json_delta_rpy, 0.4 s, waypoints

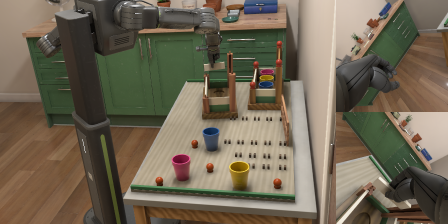R 597 6 172, 6 0 -100, 55 83 3, 4, tips 13 30 105, 16 46 106, 2 46 105, -8 34 55, -18 33 50. L 241 496 248, -1 3 -100, -90 -43 0, 16, tips 12 -25 105, 20 -53 106, 5 -54 105, -8 -34 56, -18 -33 50. Base. Camera -662 -1671 910, 45 79 -43, 84 -54 -10

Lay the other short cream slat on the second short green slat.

{"right": {"position": {"x": 5.1, "y": -4.2, "z": -4.4}, "grip": 0.00, "thumb": {"thumb_x": 1.3, "thumb_y": 10.5, "thumb_z": -3.0}, "index": {"index_x": -0.1, "index_y": -8.2, "index_z": -3.0}, "middle": {"middle_x": 0.1, "middle_y": -2.8, "middle_z": -1.3}, "ring": {"ring_x": 0.0, "ring_y": 0.0, "ring_z": 0.1}, "little": {"little_x": 0.1, "little_y": 0.0, "little_z": 0.1}}, "left": {"position": {"x": 0.1, "y": 0.0, "z": 0.0}, "rotation": {"roll": 0.1, "pitch": 0.0, "yaw": 0.0}, "thumb": {"thumb_x": -0.1, "thumb_y": -0.1, "thumb_z": 0.0}, "index": {"index_x": 0.0, "index_y": 0.1, "index_z": 0.0}, "middle": {"middle_x": -0.7, "middle_y": 0.0, "middle_z": 0.0}, "ring": {"ring_x": 0.2, "ring_y": -0.1, "ring_z": -0.4}, "little": {"little_x": 0.5, "little_y": 0.2, "little_z": -0.4}}, "base": {"forward": 0.0, "left": -0.1, "turn_left": 0.0}}
